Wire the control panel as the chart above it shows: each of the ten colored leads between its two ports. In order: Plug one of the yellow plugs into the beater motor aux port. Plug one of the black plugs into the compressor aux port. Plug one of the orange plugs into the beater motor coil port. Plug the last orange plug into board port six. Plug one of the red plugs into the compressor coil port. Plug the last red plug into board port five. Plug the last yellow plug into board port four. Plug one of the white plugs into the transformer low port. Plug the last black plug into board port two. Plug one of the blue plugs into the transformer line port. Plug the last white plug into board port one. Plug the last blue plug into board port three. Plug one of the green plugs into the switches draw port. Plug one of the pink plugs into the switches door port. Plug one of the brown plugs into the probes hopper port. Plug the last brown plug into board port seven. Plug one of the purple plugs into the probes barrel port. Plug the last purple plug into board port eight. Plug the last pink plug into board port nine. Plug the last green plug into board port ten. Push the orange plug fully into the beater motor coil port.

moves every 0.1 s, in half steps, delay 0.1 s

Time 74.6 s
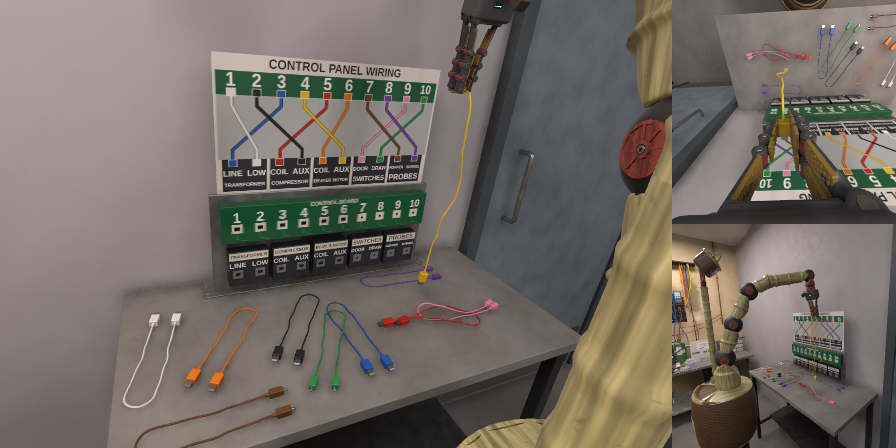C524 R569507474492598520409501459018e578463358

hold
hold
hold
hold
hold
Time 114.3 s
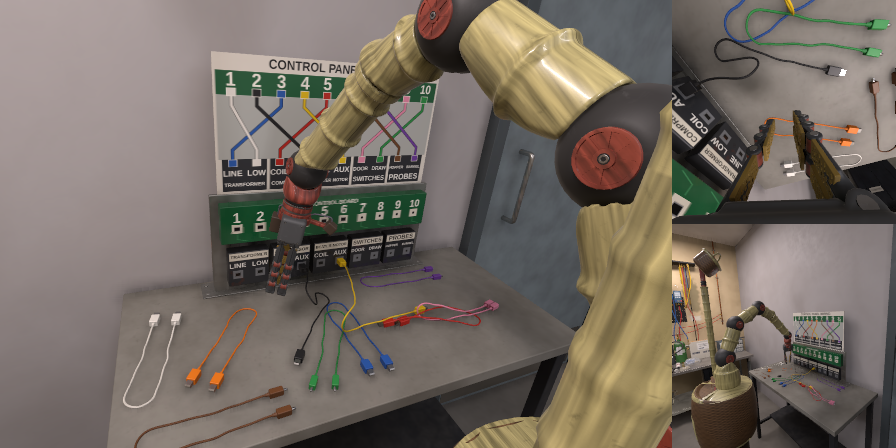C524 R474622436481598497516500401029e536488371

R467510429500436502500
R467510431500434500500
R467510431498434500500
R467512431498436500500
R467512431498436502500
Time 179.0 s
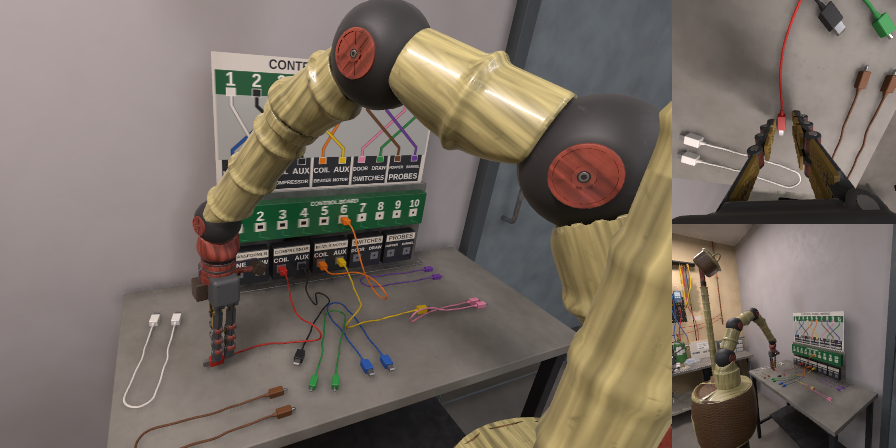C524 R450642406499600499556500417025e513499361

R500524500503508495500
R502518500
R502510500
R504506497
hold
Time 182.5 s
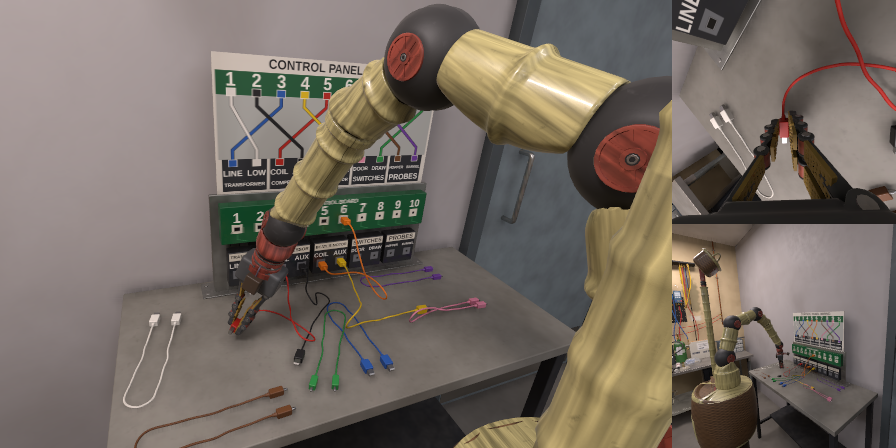C524 R456641427462592509589539478014e530499368

R508506519501474516500
R508508513502482512500
R510510510502486510500
R505512507501490506500
R503514504500496502512
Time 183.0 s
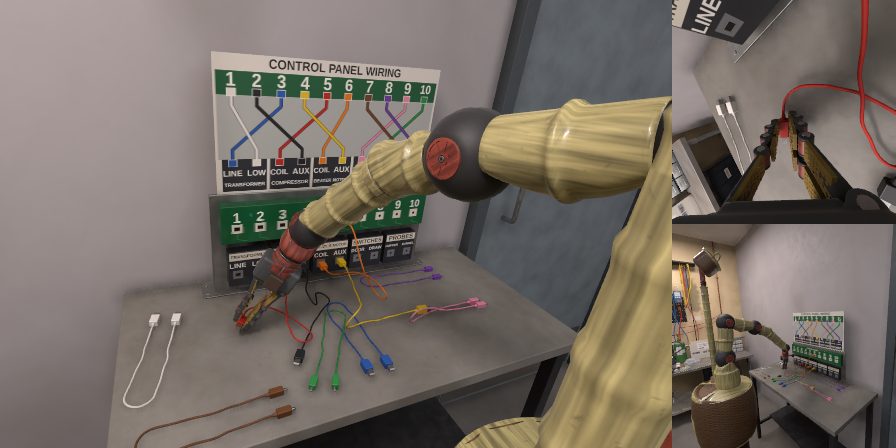C524 R458643433449586500586551499014e544525362

R502508502
R502502498500500500500
R504496497
hold
hold
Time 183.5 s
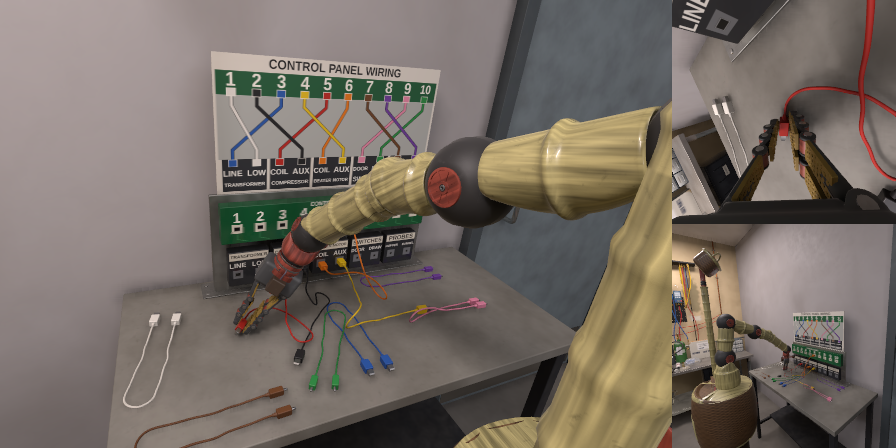C524 R458646434448586499586552501023e545531361

hold
R506490499
R508484499500500498503
R508474499498500488500
R504466501498498476500
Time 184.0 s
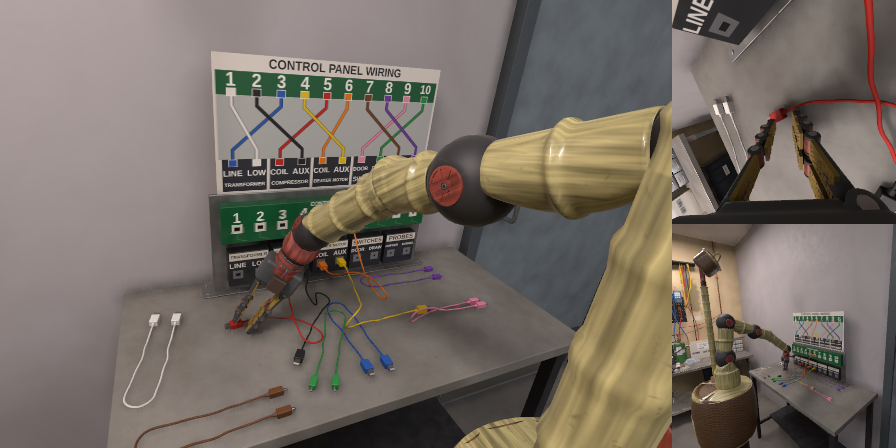C524 R459644434450586499586550500026e545529361

R495466505496496458500
R491474506494498442500
R491482508494500442500
R493484507495500452500
R498486502496498468500
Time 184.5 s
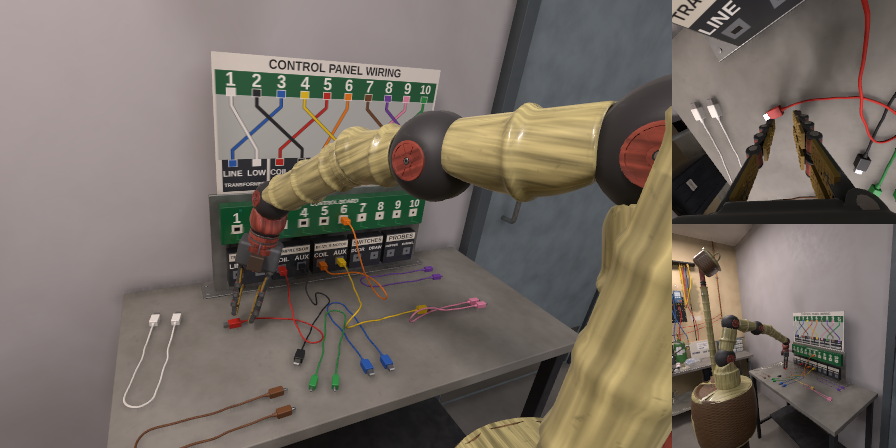C524 R457638435487599494599513501029e529526369

R498486500498498480500
R502492498500500490500
hold
hold
hold
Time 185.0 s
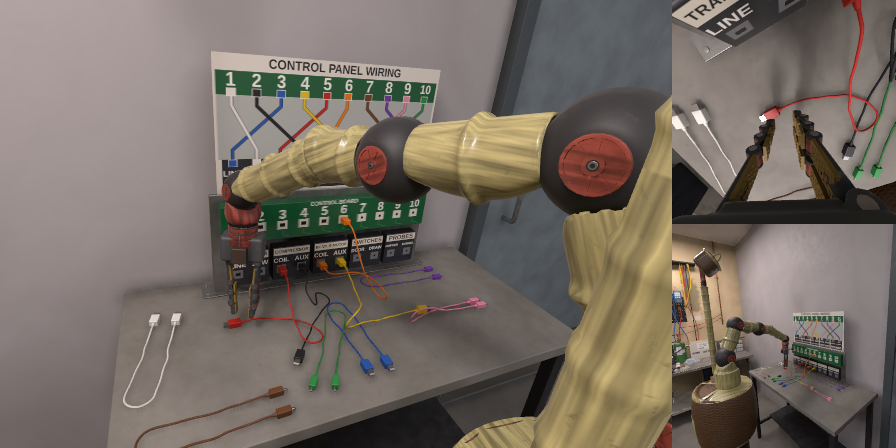C524 R456637436501600493600500501029e524528370

R501482496
R501470494500504500500
R499468492500522500500
R499478492500542500500
R497488496500558502500
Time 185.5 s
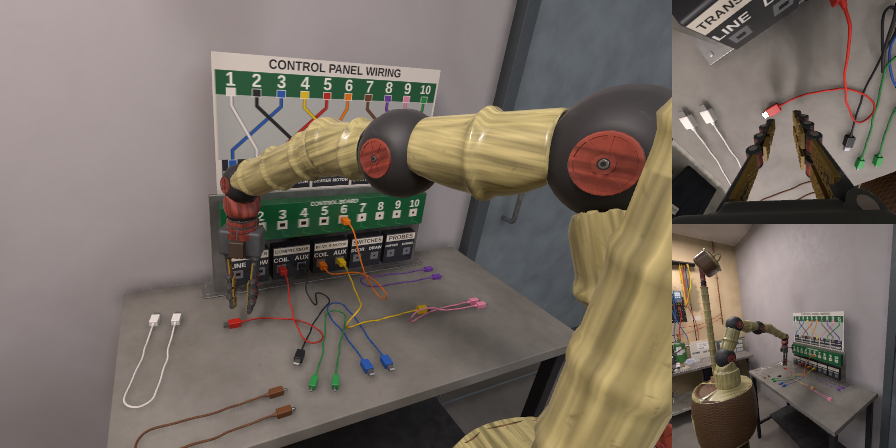C524 R456633435500600493600499491029e525525369

R496492499500566502500
R498496500500570500500
R496498501500572500500
R498500502500572500500
R498502502500568502500
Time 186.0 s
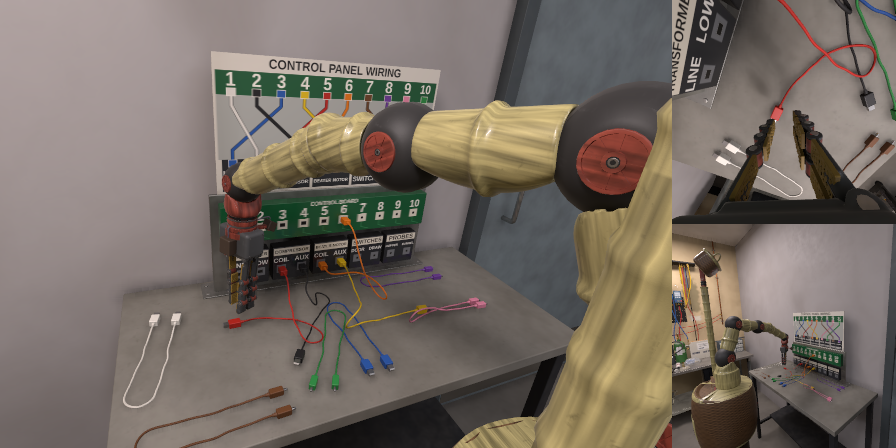C524 R454632435496600495577500436029e525523368

R499508506500558502500
R497516509500546500500
R497516509500526500500
R497512507
R501502504
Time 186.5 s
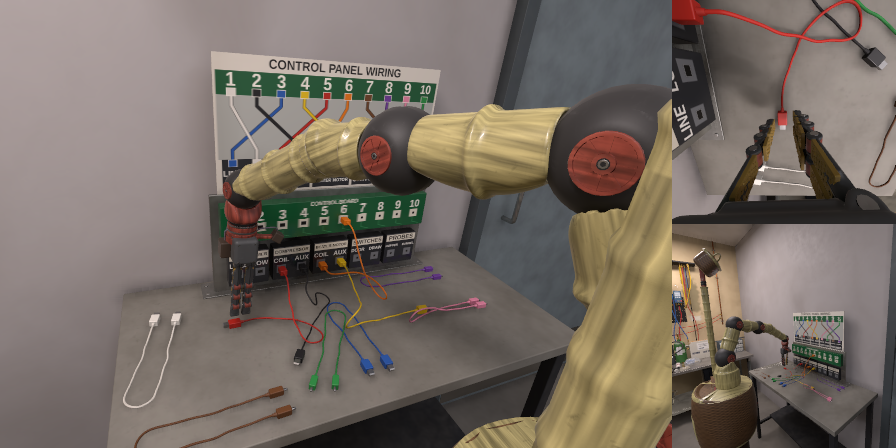C524 R453636437494600496545500411029e525525370

Re493522507
hold
hold
hold
R502500500500502500500
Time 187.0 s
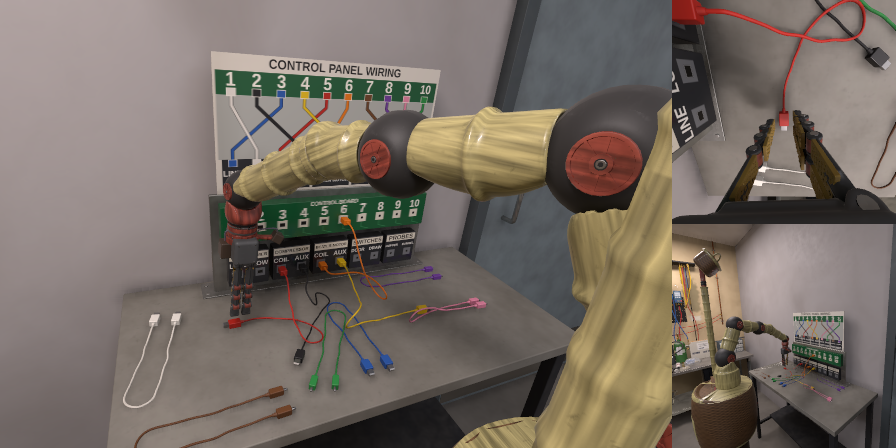C524 R453637437494600497546500411029e525526370

R502506498
R504514497502502498500
R504520497
R504524499502502498500
R504528499
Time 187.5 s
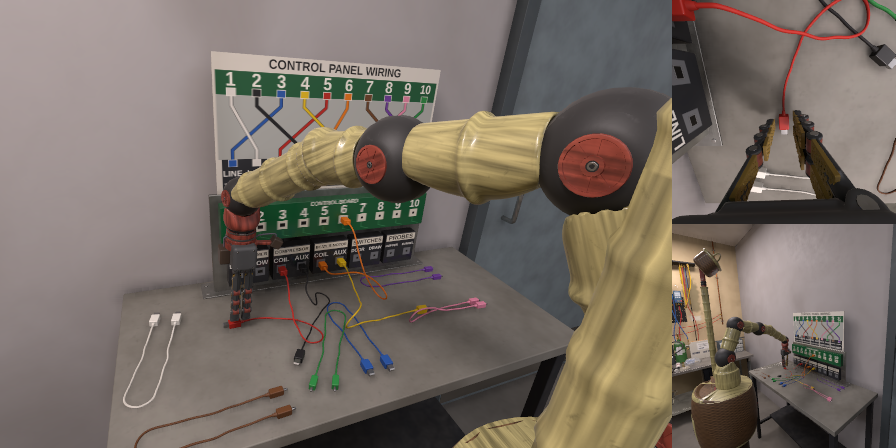C524 R453641438496600497544500410029e523528370

R506526499
R504518499
R504510499
R504506497502500500471
hold
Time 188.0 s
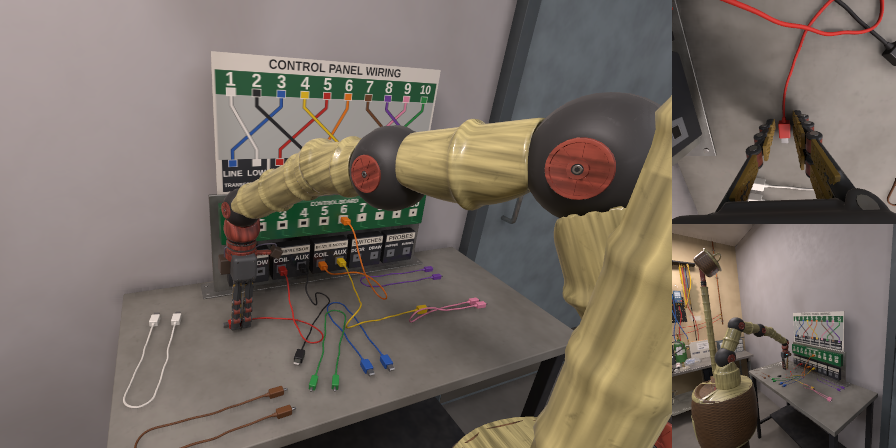C524 R453647438496600498544500410029e523531371

hold
hold
hold
hold
hold
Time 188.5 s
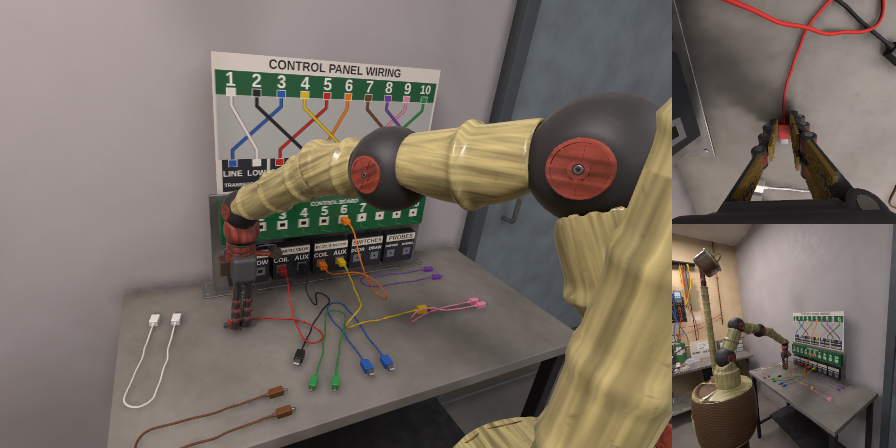C524 R453647438496600498544500410018e523531371

hold
hold
hold
R502494498
R499482496
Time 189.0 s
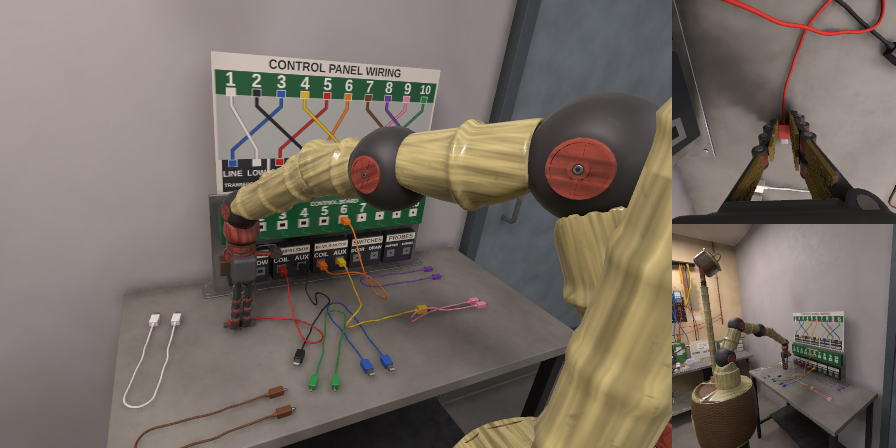C524 R453647438496600498544500410017e523531371

R495464495500502502500
R491436494500514502500e497484494
R491410494498526500500e503474491
R499390496498540500500e508464490
R513380504498550500500
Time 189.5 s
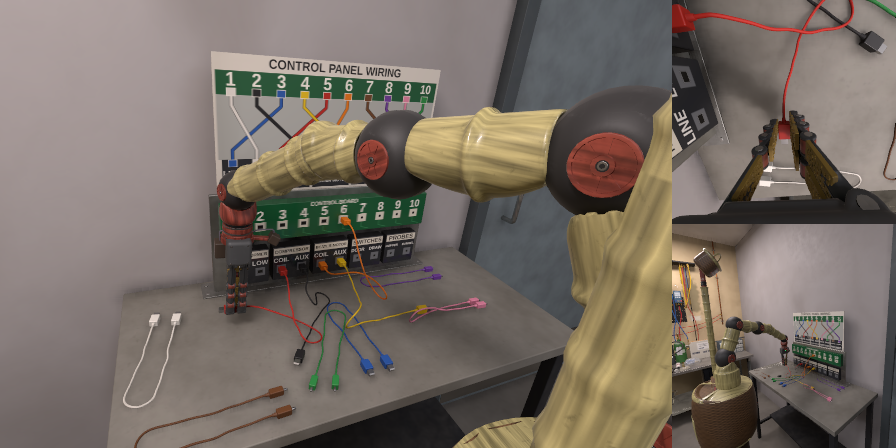C524 R451630437495600499528500404017e525523367

R539386513500556500500
R563398523500558500500
R583416532498558502500
R596432537498556500500
R605448542498556500500
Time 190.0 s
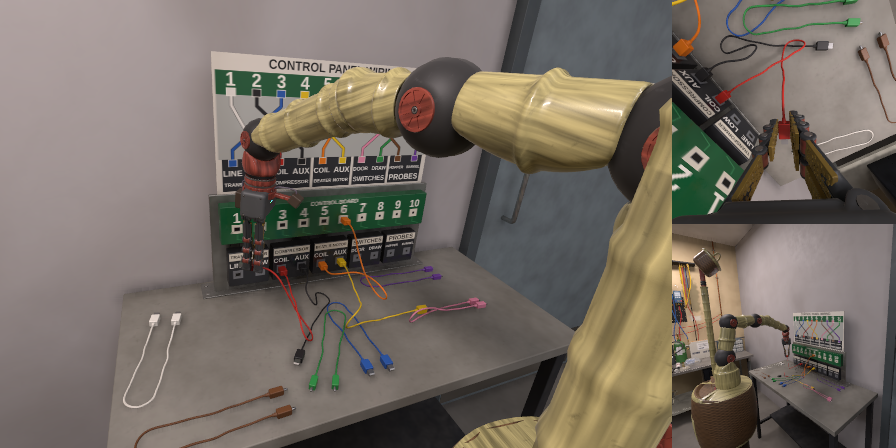C524 R467607443494600502478500402017e537508364

R608456543500556500500e544482506
R609460543500556500500e546486508
R611460543500556498500e543486511
R609460549500558498500e537486516
R605466554500558500500e533494524
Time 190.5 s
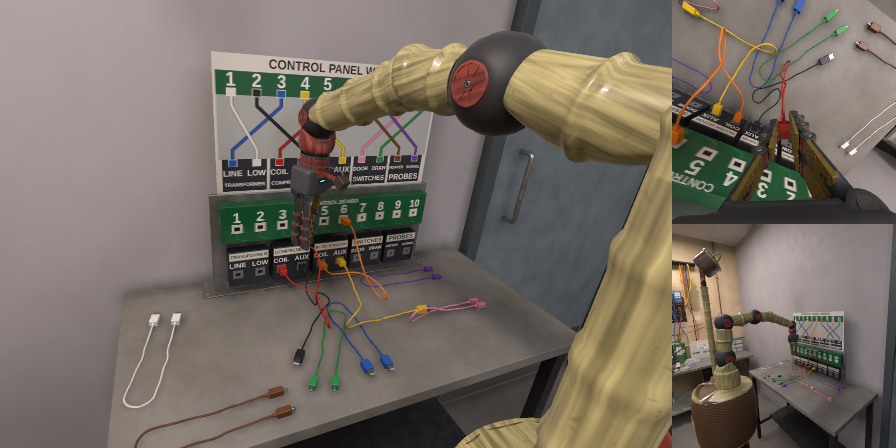C524 R492597454494600504437500422017e548503363

R592480569500556500500e521510539
R572490582502552500500e508524555
R530508576502540498500e491536563
R494520558502526498500e478540557
R478520537502512500500e475538543
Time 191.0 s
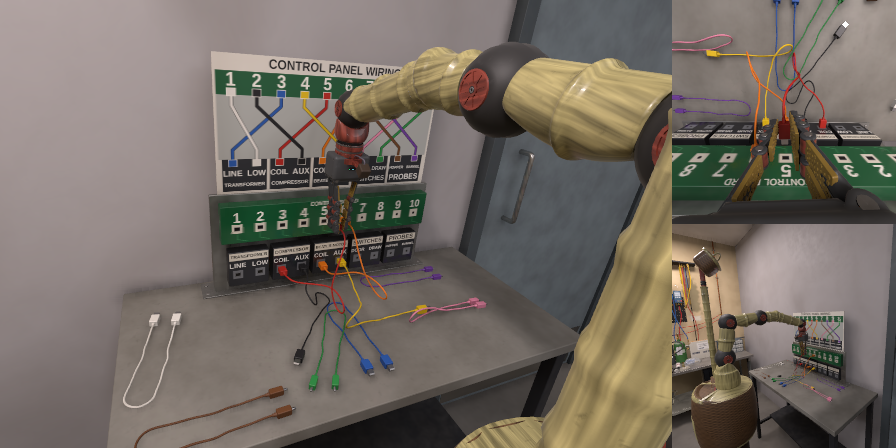C524 R508596472497600505410500456017e553505373

R480512524504506501500
R490504512
R495500507
hold
hold
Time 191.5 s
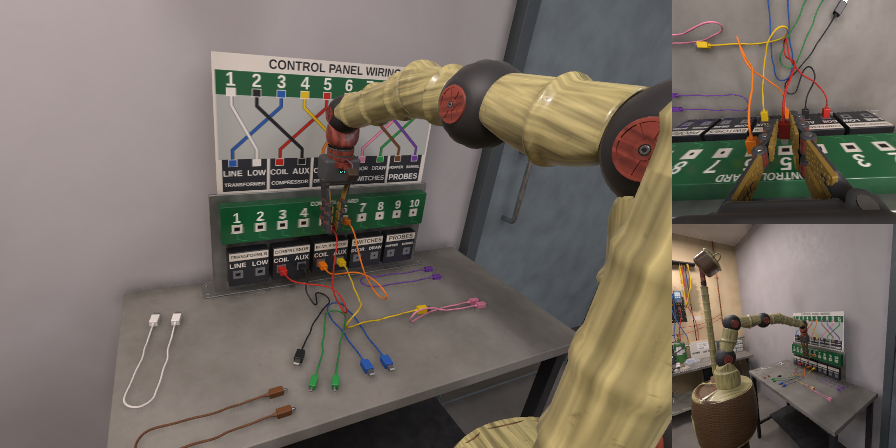C524 R504599478497600507408500460017e550510378

hold
hold
R502496498
hold
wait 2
R502496500498500500500
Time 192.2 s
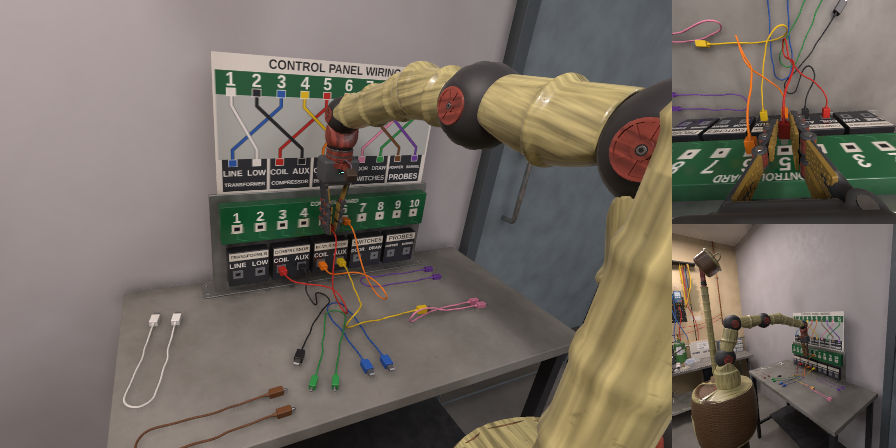C524 R504599478497600507408500460017e549510379

R503496504494498499500
R501496508491498497500
R500498510491498497500
R497498509
R497496507
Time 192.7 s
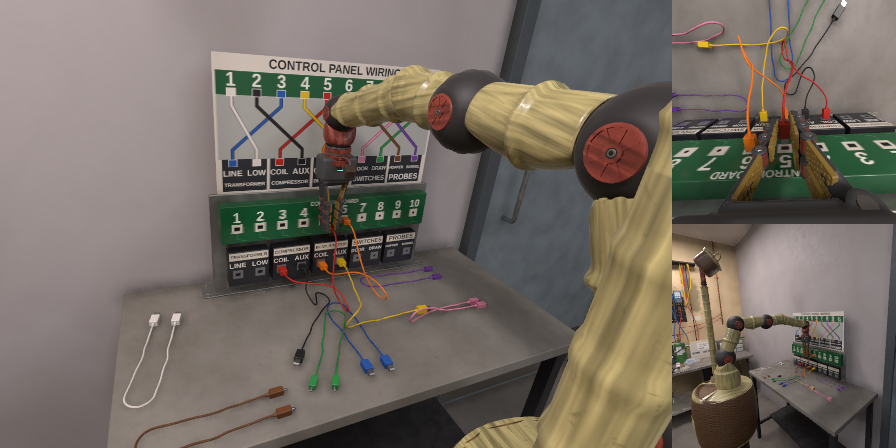C524 R503600480499600501409499459017e548513383

R499494506
R499496506
R499498508
R498498511
R496498513
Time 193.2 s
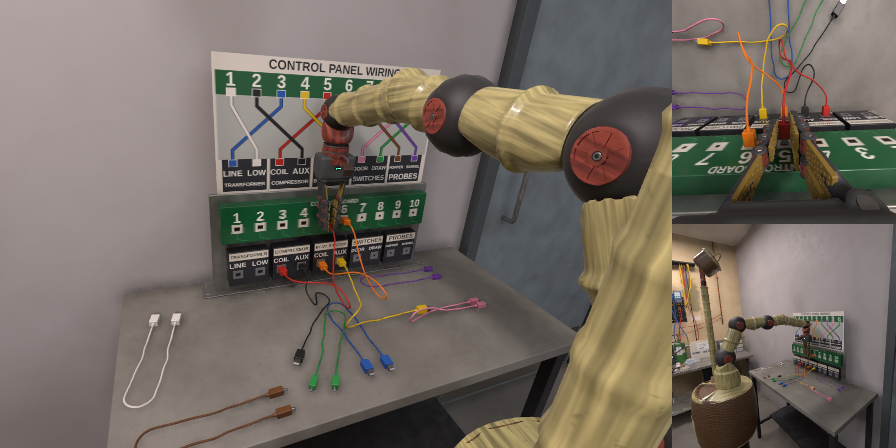C524 R502599482499600500409499459017e546515387

R495498517
R495498515
R496496513504500501500
R495496515
R495494517
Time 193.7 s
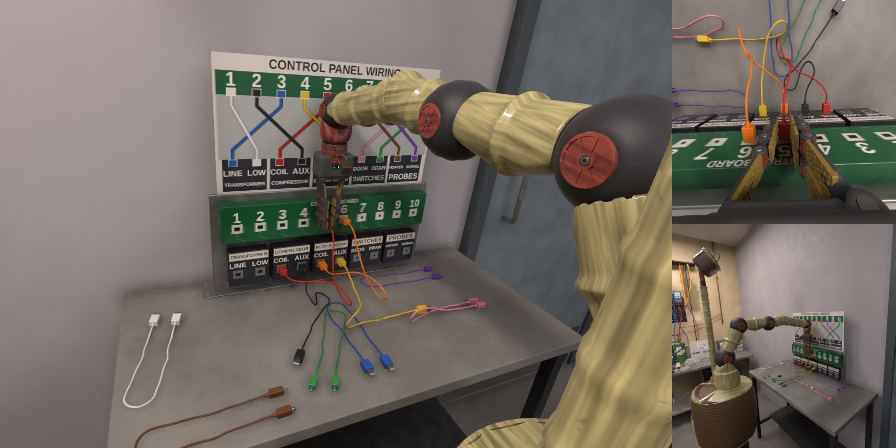C524 R501599484499600501409500459017e545517389

R495492517505500503500
R493492520507500503500
R492490524
R489490528509500504500
R502500502500500500500
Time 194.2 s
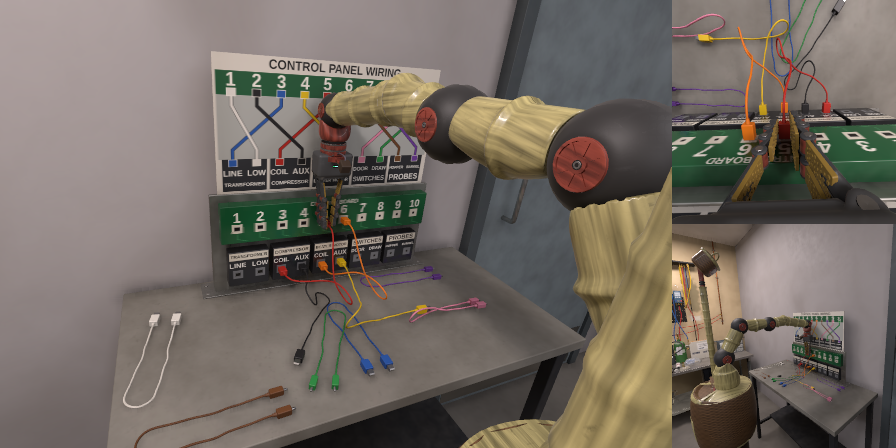C524 R501599484500600500409500458017e544519391

hold
hold
hold
hold
hold
hold
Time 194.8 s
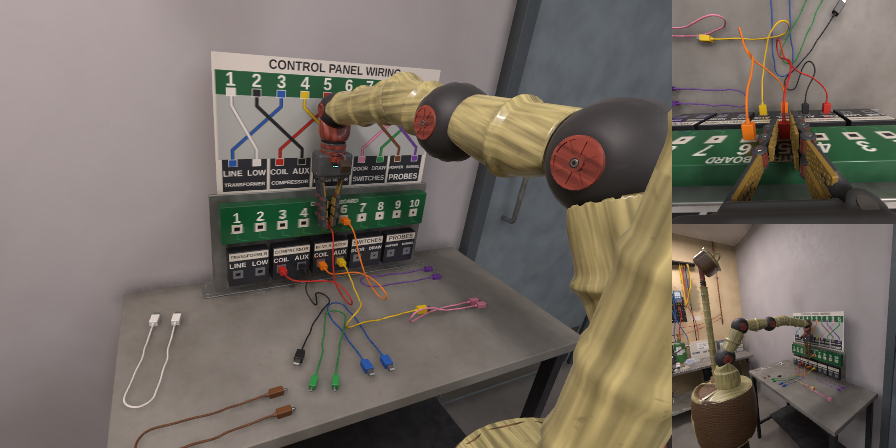C524 R501599484500600499409500458017e545518390

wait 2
R502498498502502502510
R503496495
R508490486
R513484473500502500500
R524472451500512500500
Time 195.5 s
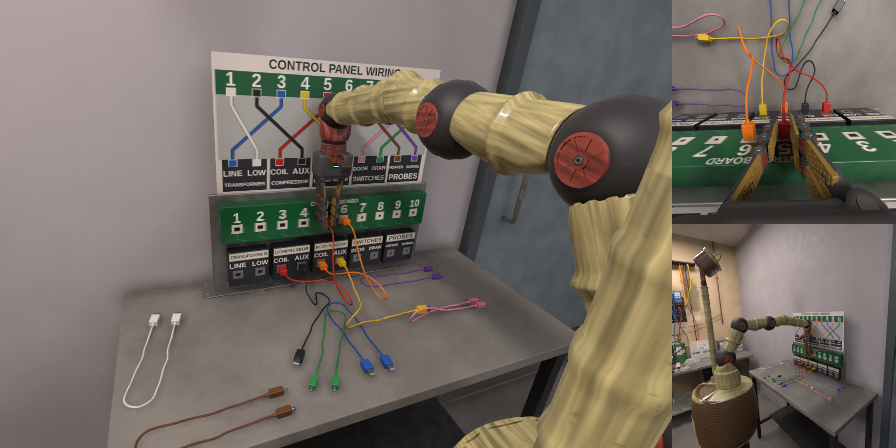C524 R501599483500600500409500459024e546514387

R535464435500526502500
R551466426500542502500
R566478425500552500500
R578500435500558500500
R582520450498558500497
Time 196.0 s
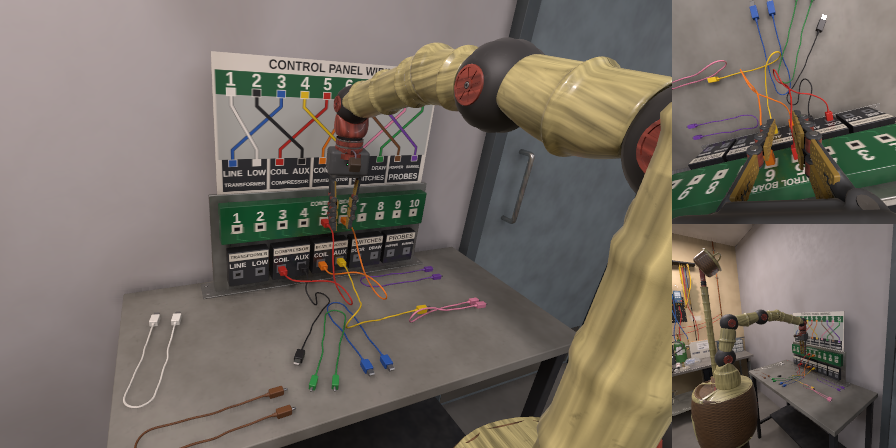C524 R511593468499600501401499484028e554502373

R588538468498558500500
R586548482498558500500
R586556492500558500500
R585560499500556500500
R584560501500556500500
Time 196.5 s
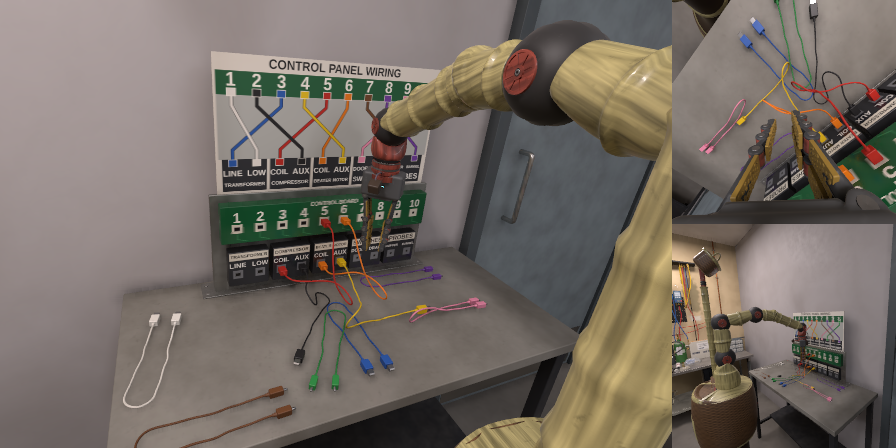C524 R535605461499600502409498541025e565500365

R582562501500556500500
R580564502500558498500
R578564502500558498500
R576564504502556500500
R574566503502554500500
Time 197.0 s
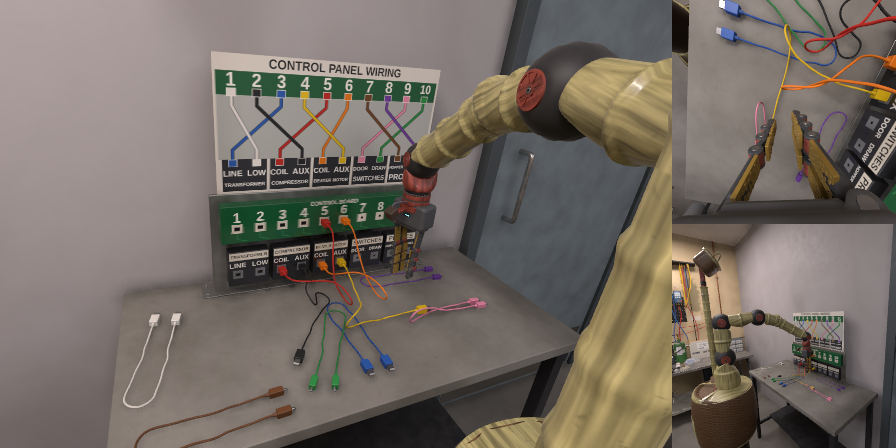C524 R553620462500600501437499578025e570504368

R561560501502542500500
R543550502502528498500
R524538500502514498500
R510526500502506500500
R504514497
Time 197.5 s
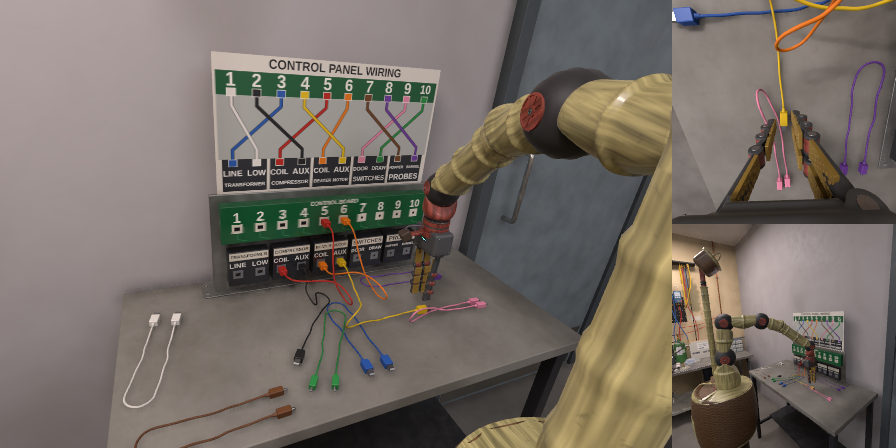C524 R567636463501600501466499594025e575511374

R502504498
R502498498
Re500528498
Re500528498
hold
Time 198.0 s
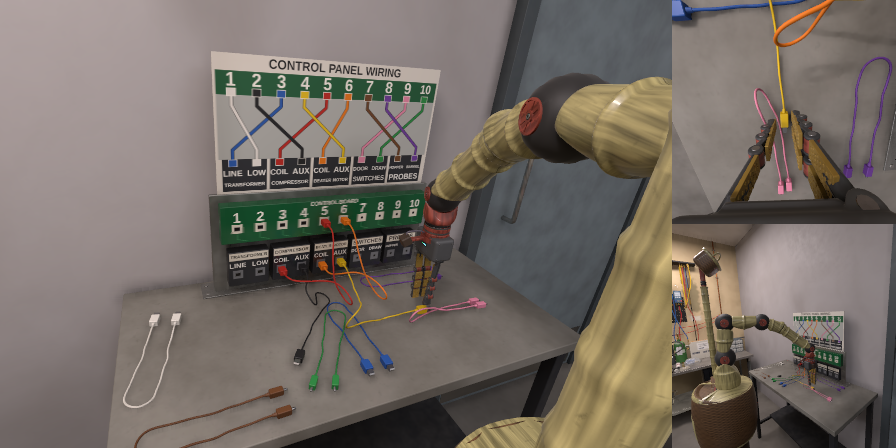C524 R567638463501600502466499594025e575513373

Re497516505
Re497516505
Re497516505
Re497516505
R499498496
Re499516504
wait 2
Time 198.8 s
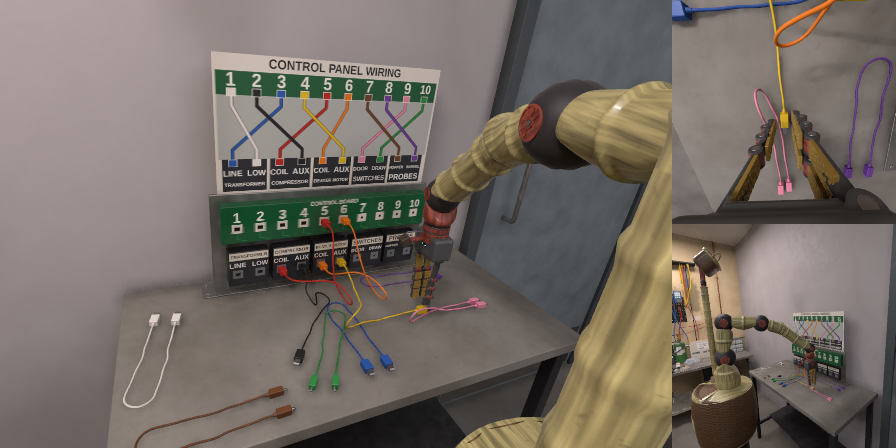C524 R567638463501600502466499594025e575514372

R500500498500500498500
R500508500
R502518500498500498500
R502526500498502498500
R502526498
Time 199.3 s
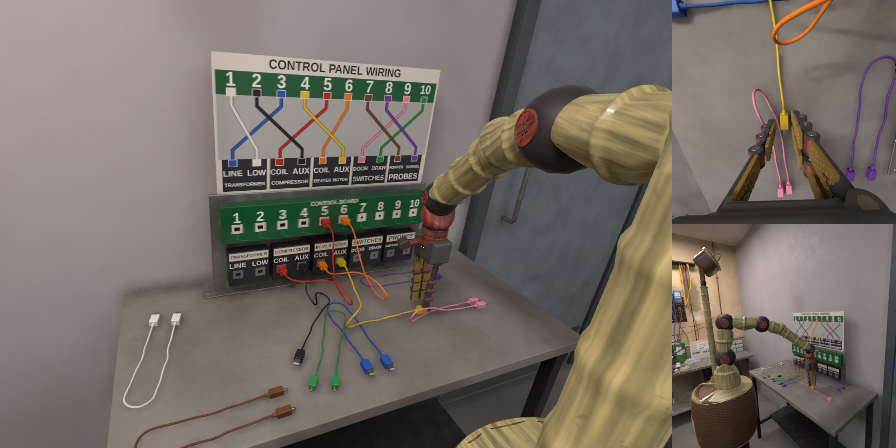C524 R567642463502600500467500594025e574516375

R500524498
R502516498
R502510498
hold
hold
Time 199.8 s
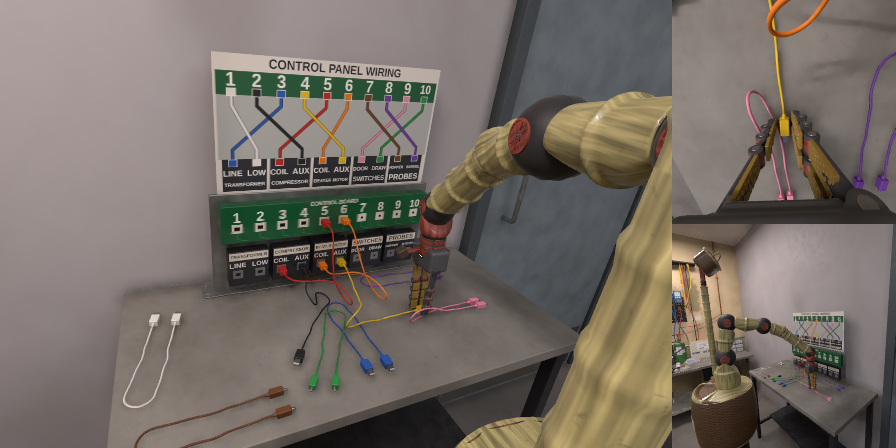C524 R567646463502600500467501594025e574518376

R500496498500500500475
hold
hold
hold
hold
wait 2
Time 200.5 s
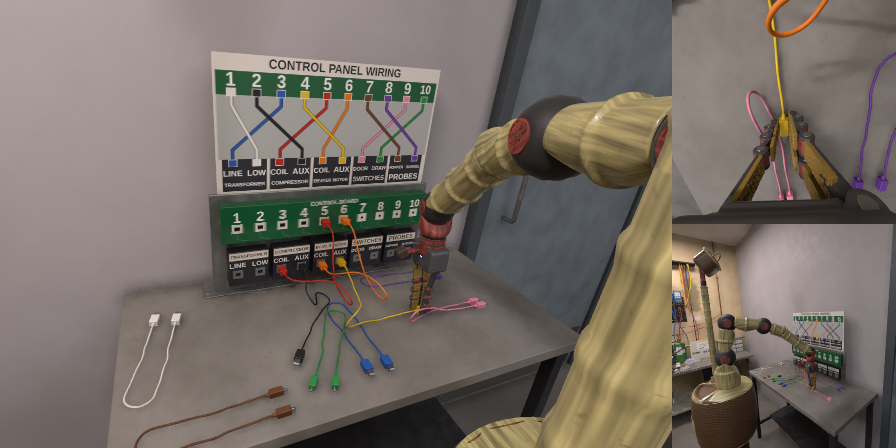C524 R567646464502600500467501594015e574518376

hold
hold
hold
hold
hold
R500488498
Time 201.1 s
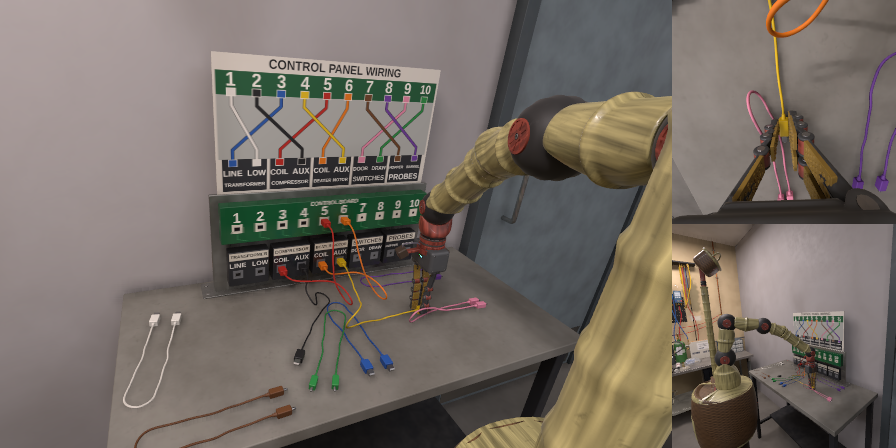C524 R567646463502600500467501594014e574518376

R498478500502500500500
R493466516511506504500
R485466529522514508500
R479474542534520510500
R478486547545526512500
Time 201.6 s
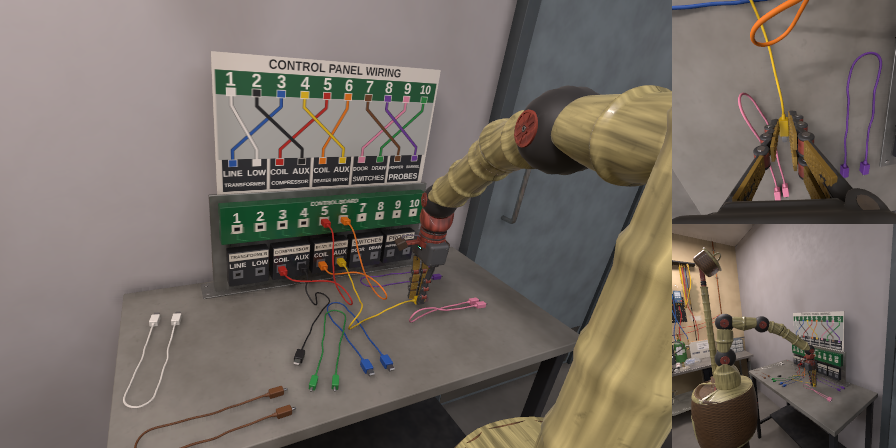C524 R565641468499599510473490596014e574515373

R476494549551530511500
R478500547550530509500
R483512540542522507500
R485522529531516504500
R491524516519508503500
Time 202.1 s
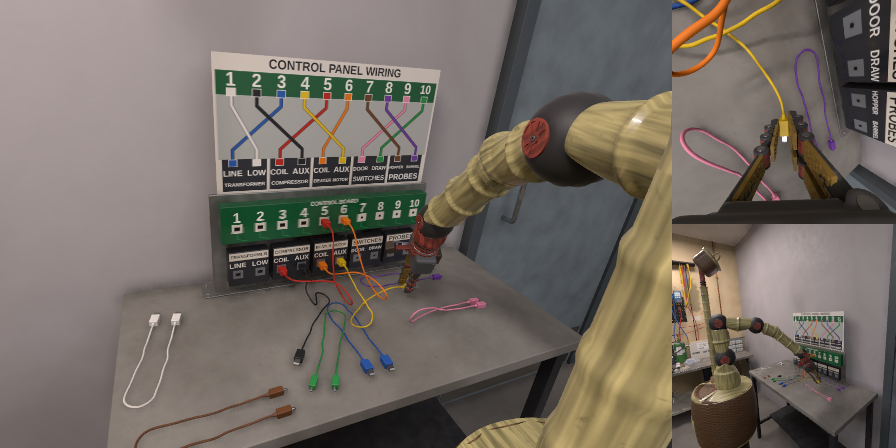C524 R560642480499588547497453588014e573517364

R497518505508504501512
hold
R502500498
hold
hold
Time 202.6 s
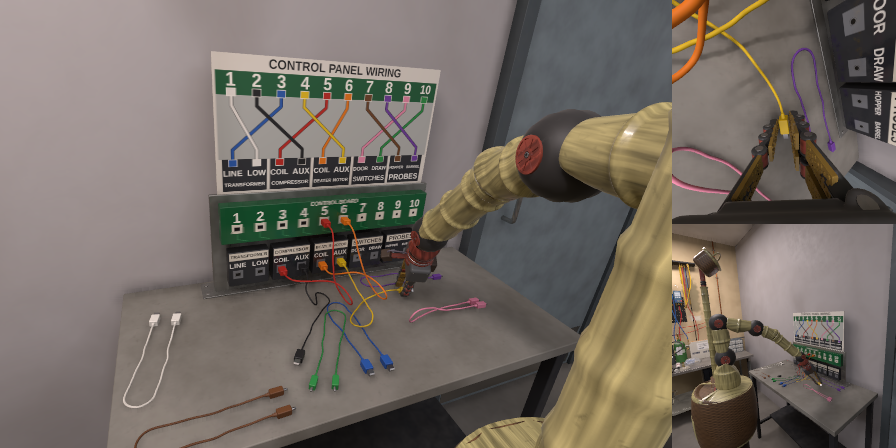C524 R559645481500585552500448585021e572521363

hold
R500496498
R501490494
R501482492500500500503
R499472496487500498500
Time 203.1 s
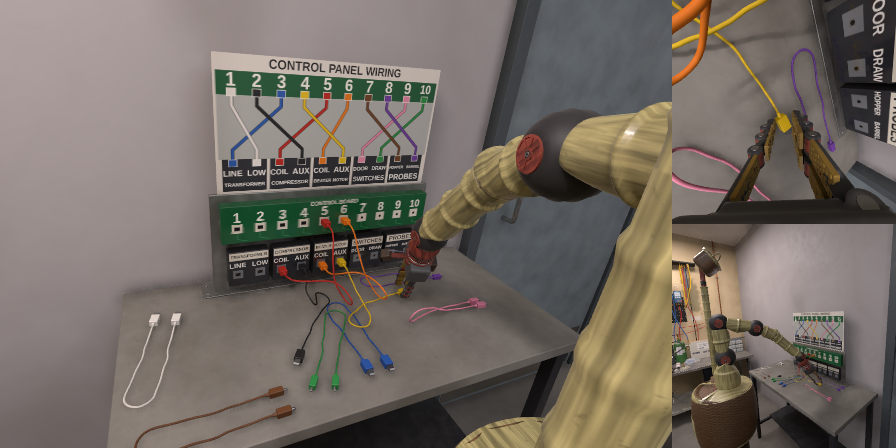C524 R559644481500585552500448585026e572520363

R498466500473502497500
R496470509454502494500
R494480511442502492500
R492482512442502494500
R495486507452502494500
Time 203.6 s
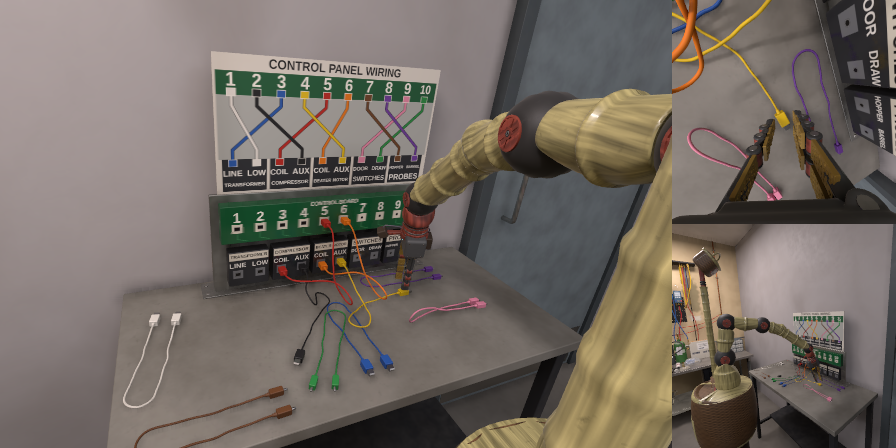C524 R558638482505598521499479598029e570517375

R498486502469502496500
R500488500481500497500
hold
R500496498
hold
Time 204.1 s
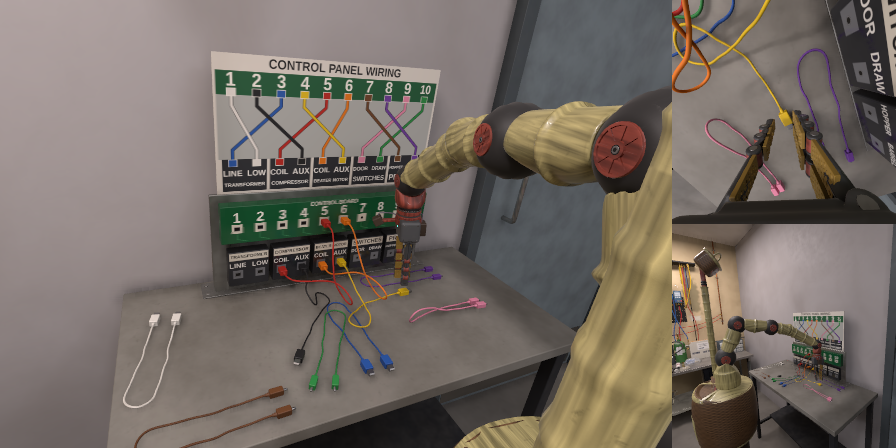C524 R557637483508600500500500600029e568522389

hold
hold
hold
R502500498500494500500
R502504498500486502500
R500510498498472502500
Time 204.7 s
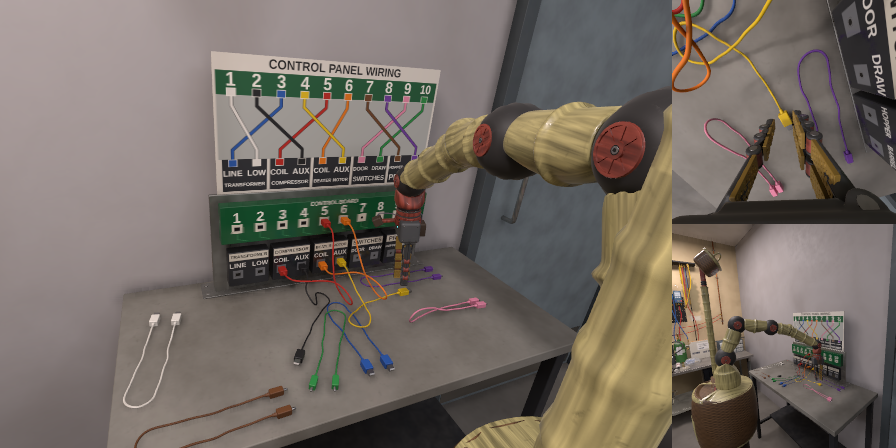C524 R557637484508600501497500600029e567522389

R500514498498460502500
R500522498500452502500
R501528496500452502500
R501528496498468502500
R499526496500486502500
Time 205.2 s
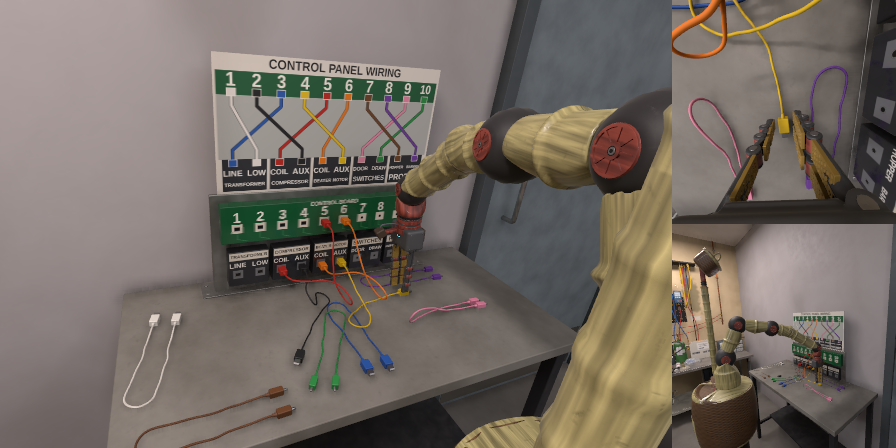C524 R556644483505600502460500592029e568525390

R500516498
R501510496500500500471
hold
hold
hold
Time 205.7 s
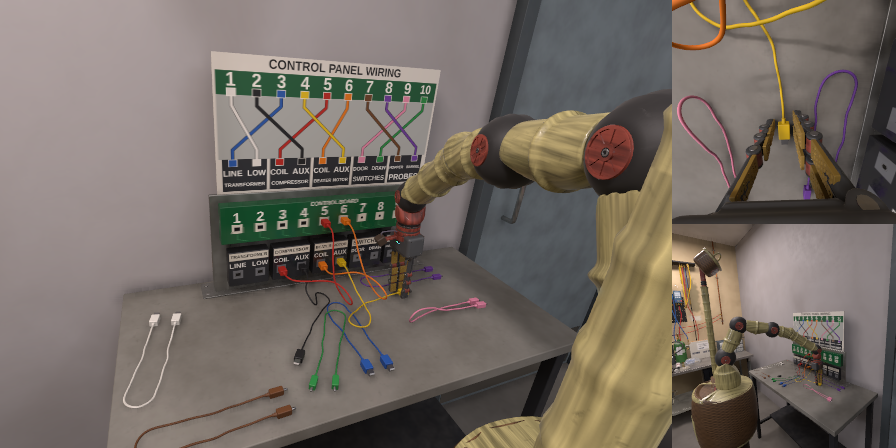C524 R556647483504600502459500591029e568526391

hold
hold
hold
hold
hold
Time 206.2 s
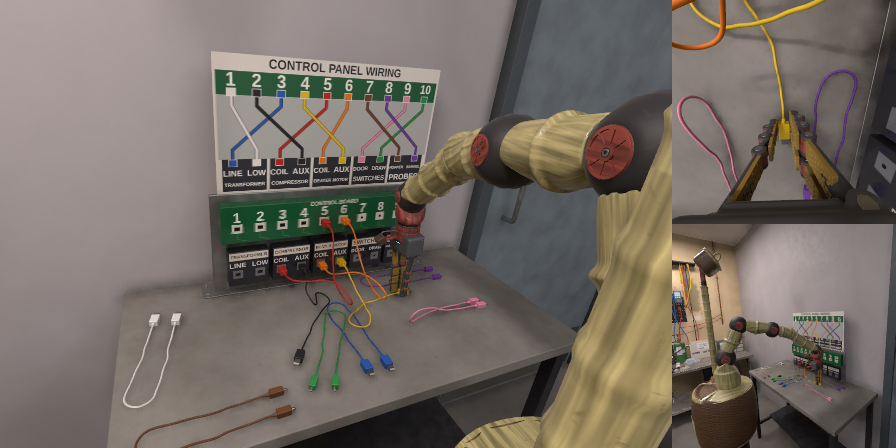C524 R556647483504600502459500591018e568526391

hold
R500494500
R502482502
R507464505
R514434512
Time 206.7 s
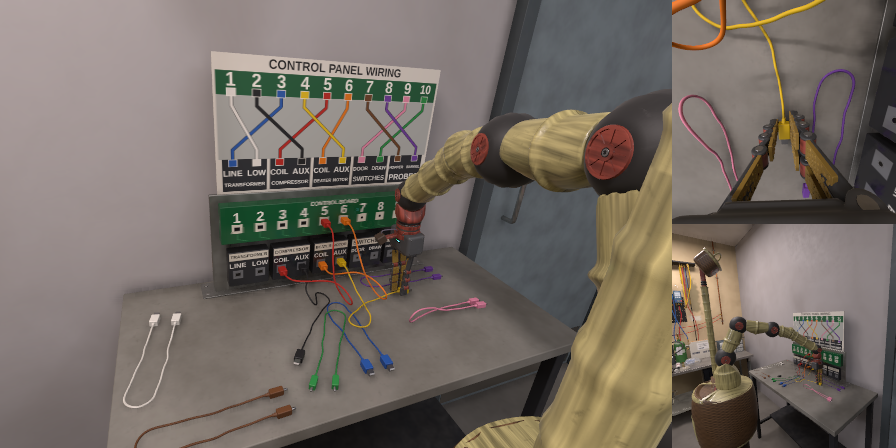C524 R557644484504600502459500591017e568525391

R520404519e509476503
R525376526e511470502
R527364526500498500500e511468502
R527358528500484500500
R523362524498468498500
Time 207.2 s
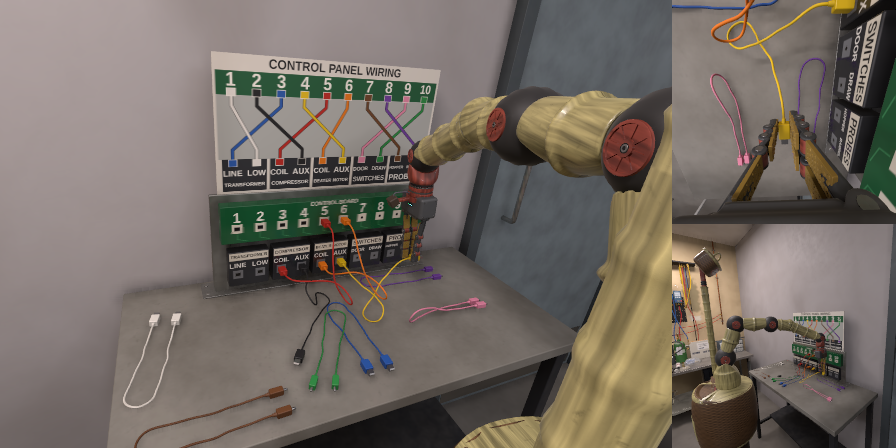C524 R562618490504600503457499590017e571517389

R511366514500456498500
R493370497500450498500
R464386468500448498500
R439408442500446498500
R417442422500446498500
